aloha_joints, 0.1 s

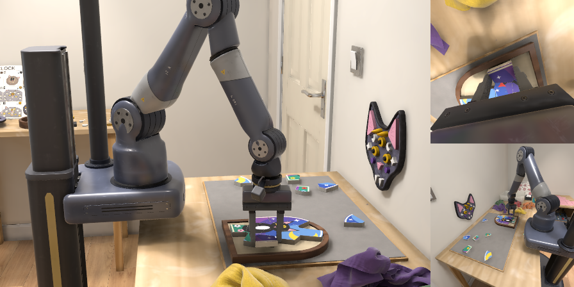R joints 39 44 106 -1 30 60, 350 -239 63, 0 -1 -100, -99 15 0, 50. Torso joints 537. Base. Camera 89 -1400 611, 12 96 -26, 99 -13 -1
[0.684, 0.776, 1.844, -0.016, 0.519, 1.046, 0.45, 0.537, 0.000, 0.000, 0.000]

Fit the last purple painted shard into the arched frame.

[0.661, 0.788, 1.856, -0.094, 0.479, 1.145, 0.41, 0.537, 0.000, 0.000, 0.000]
